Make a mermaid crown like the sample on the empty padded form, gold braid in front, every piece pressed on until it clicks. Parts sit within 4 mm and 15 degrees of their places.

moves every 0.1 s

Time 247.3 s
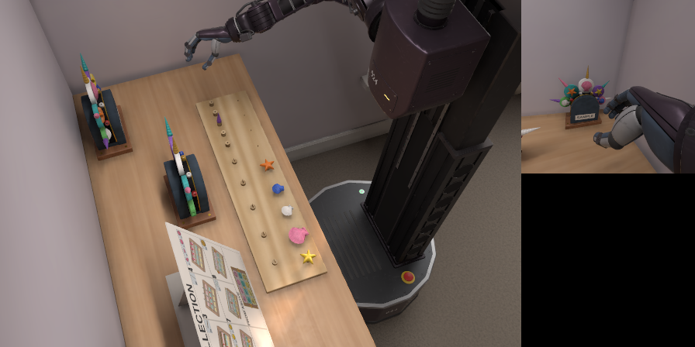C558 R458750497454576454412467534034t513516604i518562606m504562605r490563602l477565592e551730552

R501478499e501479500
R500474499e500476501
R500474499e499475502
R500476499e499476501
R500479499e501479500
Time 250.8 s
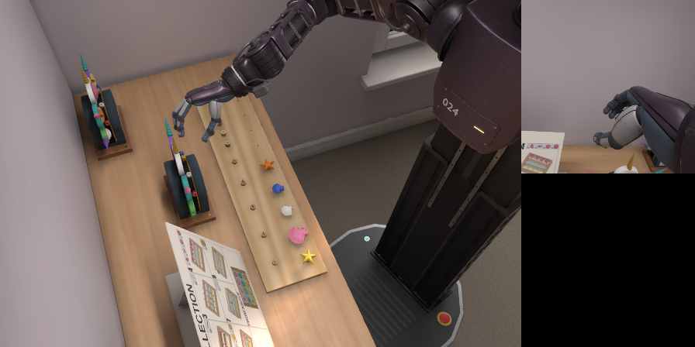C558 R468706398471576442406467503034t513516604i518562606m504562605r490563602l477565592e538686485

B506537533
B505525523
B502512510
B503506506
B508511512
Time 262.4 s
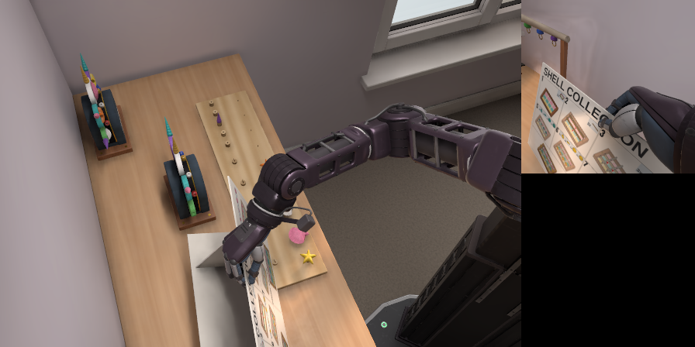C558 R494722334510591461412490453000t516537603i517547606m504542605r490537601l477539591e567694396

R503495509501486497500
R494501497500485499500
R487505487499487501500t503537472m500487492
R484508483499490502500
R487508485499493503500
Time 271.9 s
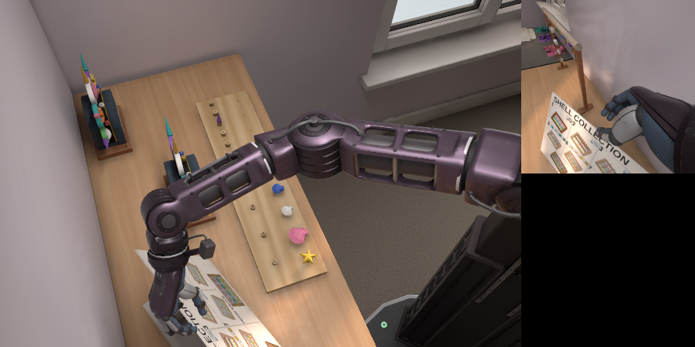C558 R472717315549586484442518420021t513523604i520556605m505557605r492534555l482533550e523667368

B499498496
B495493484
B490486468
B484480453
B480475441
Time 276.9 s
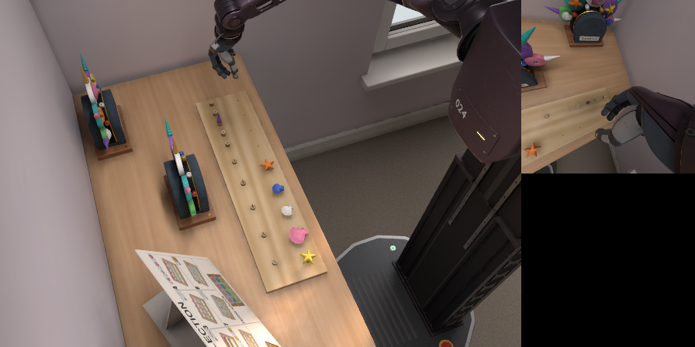C558 R480745480535591477431542559022t513522605i520557605m505557605r492534555l482533550e544668487

R492505501514511507500e490494494
R492502501512510509500e490493495
R492500502511509510500e492492496
R492498503510508511500e494492497
R493497503508507510500e494493497
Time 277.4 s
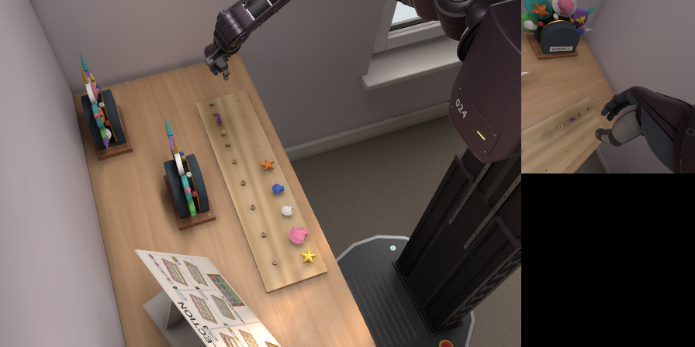C558 R475746483516598492438516577022t513522605i520557605m505557605r492534555l482533550e539664485

R493497503506506510500e494493497
R494496503505505509500e494493497
R496496503504504508500e498493499
R497496502503503506500e498496499
R498497501502502505500e498498499
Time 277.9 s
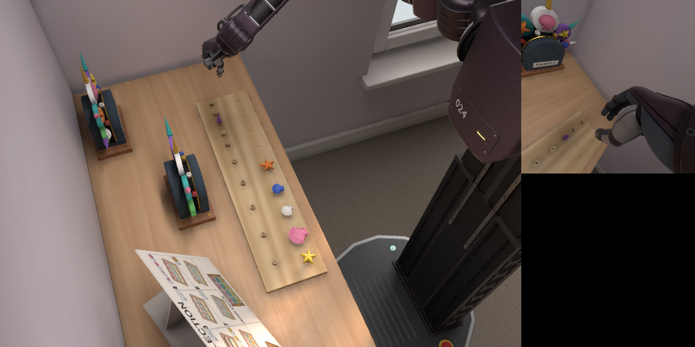C558 R471744485501600499443501582022t513522605i520557605m505557605r492534555l482533550e537660484

R499497501
hold
R501499499500500501500
hold
hold
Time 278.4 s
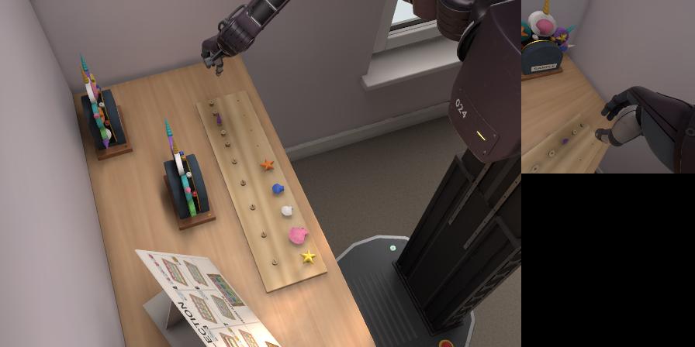C558 R471744485498600499443500582022t513522605i520557605m505557605r492534555l482533550e537660484

hold
hold
R500499500
hold
R500500499
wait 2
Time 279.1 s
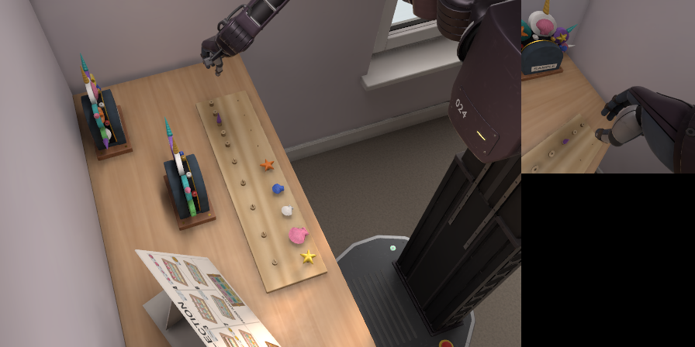C558 R470744485499600499443500582022t513522605i520557605m505557605r492534555l482533550e537660484

R501499499
R501500499
R501504499e499504499
R501510499e499510499
R501516499e499516499
R501522500e498520498
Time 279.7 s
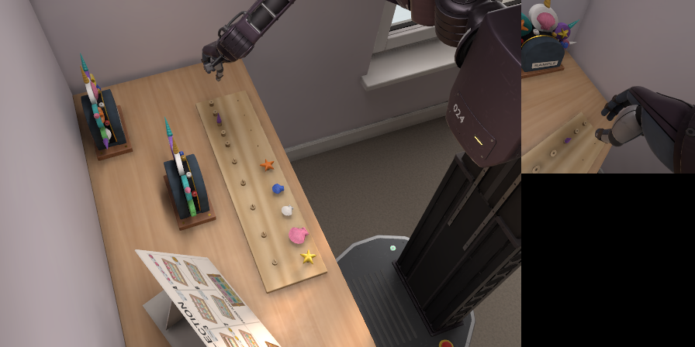C558 R470750485499600499443500582022t513522605i520557605m505557605r492534555l482533550e536664483

R501521500e499520499
R500518499e499519500
R501519498e500521500
R501520498e500522500
R501520499e500521500
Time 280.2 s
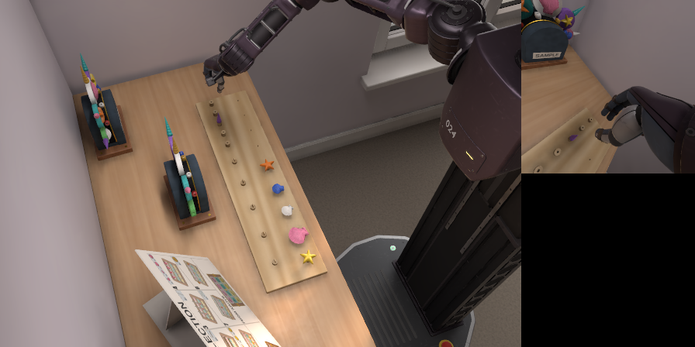C558 R470760485499600499443500582022t513522605i520557605m505557605r492534555l482533550e536675483

R501520499e500521500
R500519499e500521500
R500520499e499522499
R501519499e500521500
R501519499e500520500
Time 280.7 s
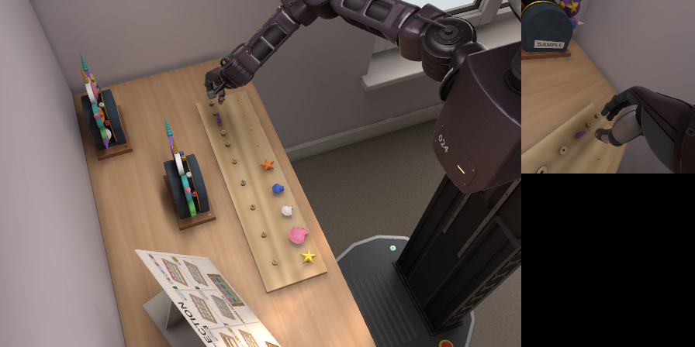C558 R470772485499600499443500582022t513522605i520557605m505557605r492534555l482533550e536686483

R501518500e500520500
R501518500e500519500
R501518500e500519500
R501518499e500519500
R501517499e500519500
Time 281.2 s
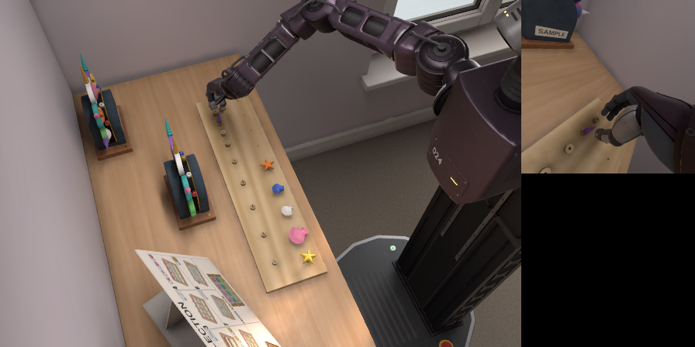C558 R470781485499600499443500582022t513522605i520557605m505557605r492534555l482533550e536696483

R501515499e501517501
R501511499e501515502
Re501510502
hold
hold
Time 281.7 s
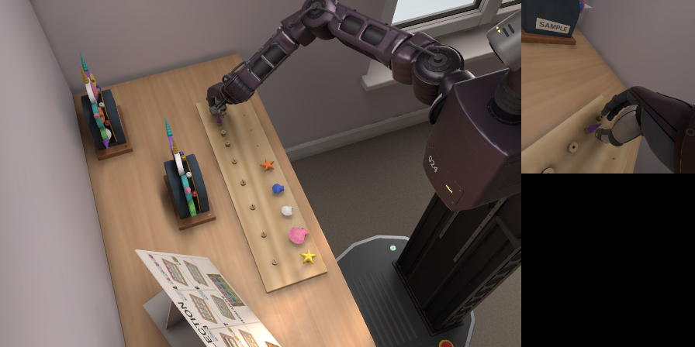C558 R470786485499600499443500582022t513522605i520557605m505557605r492534555l482533550e537702484

hold
hold
R500507500
R500514500501500500500
R500516500
R501515499
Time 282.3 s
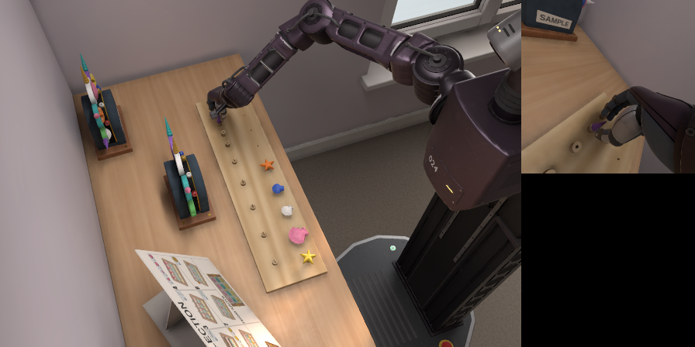C558 R470791485499600500443499582022t513522605i520557605m505557605r492534555l482533550e535705482

R501512499
R501508499
R501505499
R501503499
hold
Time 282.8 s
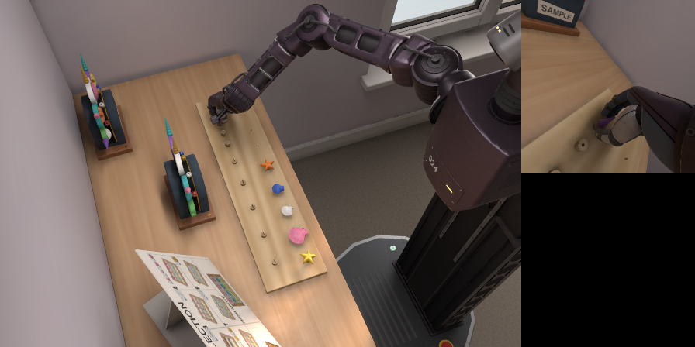C558 R470795485499600500443499582022t513522605i520557605m505557605r492534555l482533550e534707480

hold
hold
Rt500506500i500495500m500495500
hold
Ri500495500m500494500
Rt500505500i500494500m500494500
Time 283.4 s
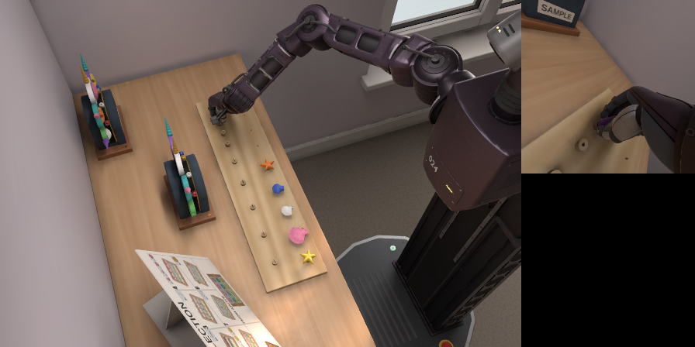C558 R470796485499600500443499582013t513527605i520552605m505552606r492534555l482533550e534707480

Rt500505500i500494500m500494500
Rt500499500i500494500m500494500
Rt500499499i500499499m500494499
Rt500507498i499497499m500498499
Rt501513496i499496498m500498498r500500498l501500498
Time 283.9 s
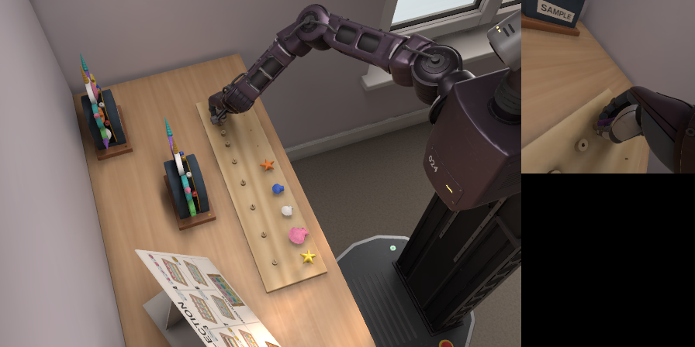C558 R470795485499600500443499582008t513526605i520547605m506545606r492534555l482533550e534707480

R501500499t501513497
R501499500t501509498i499496499r500500497
R501497500l500500498
R500495500r500500498
R500492499i499495498r500500498l500500498
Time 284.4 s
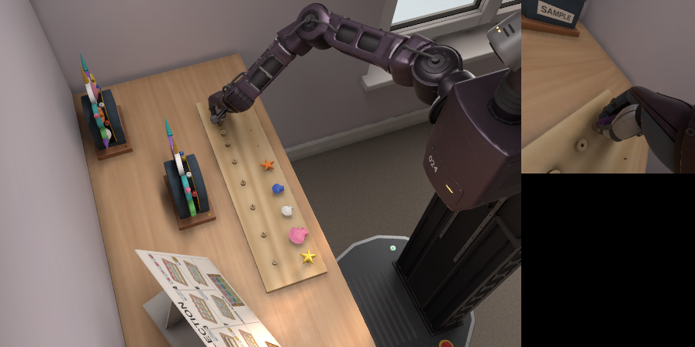C558 R470795485499600500443499582006t513529605i520548606m506547605r492534552l482533547e534707480

R501489499r500500498l500501498
R501487500t501509497
R501486499501499498500r500501498
R500484497502496496500m499496498l500501499
R499483495504493494500i499494498
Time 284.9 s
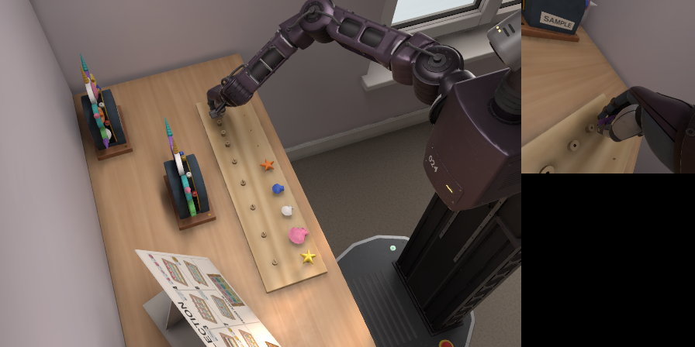C558 R470788485502600502441500581006t513530605i521548606m506547605r492534549l482534545e536703483

R498482494506491493500r500501499l500501499
R498483492507489493500i498494498e496491498
R498485490507488493500t502509498
R498487490506490493500r500501499l500500499
R498491492505492495500t502509497i499493498m500498499
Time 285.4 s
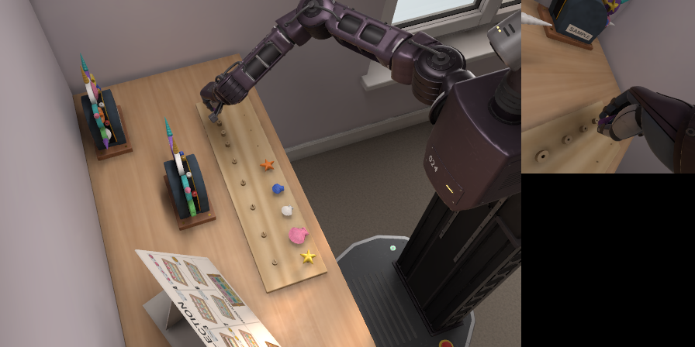C558 R469780481513598515427499568005t513530605i520549606m505546605r492535548l482535544e534700482

R499494494503495497500t501510497
hold
hold
hold
B500503500
